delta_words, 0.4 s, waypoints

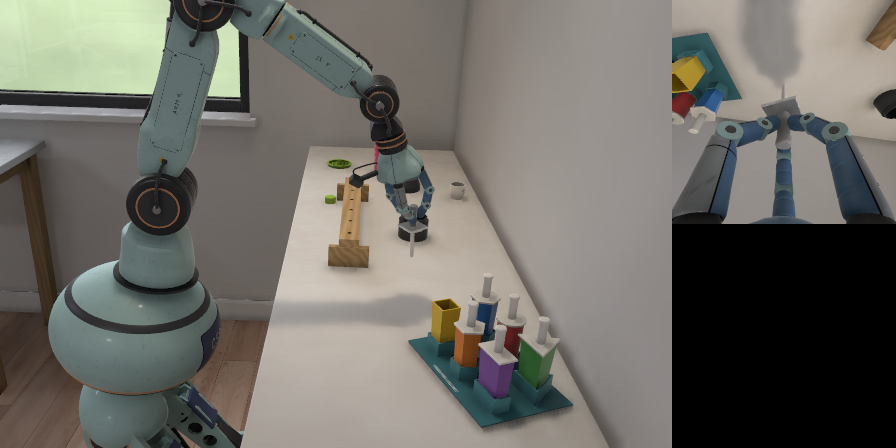R 169 467 1211, 33 94 10, 26 -19 95, 10, tips 0 -13 145, 11 6 145, -11 6 145. Base. Camera 673, 1 38 93, 100 -3 0

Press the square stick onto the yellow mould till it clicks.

R right 37 up 3 near 143 tipnear 2 cw 9 tipleft 2 close 10t500514492i483488488m515493491 B500500500
